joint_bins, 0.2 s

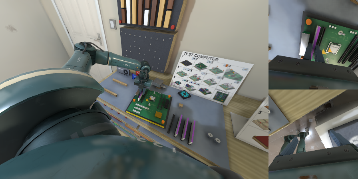R joints 109 83 -103 118 -85 94 -145, 362 -381 216, 0 0 -100, 0 -100 0, 110. L joints 87 64 -107 99 -95 71 -122, 446 348 67, 0 0 -100, 37 -93 0, 13. Torso joints 433. Base. Head 46 44. Camera 86 59 545, 50 51 -70, 72 -69 0

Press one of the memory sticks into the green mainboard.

128 128 128 128 128 128 128 255 129 129 129 129 129 129 128 48 128 128 128 128 128 128
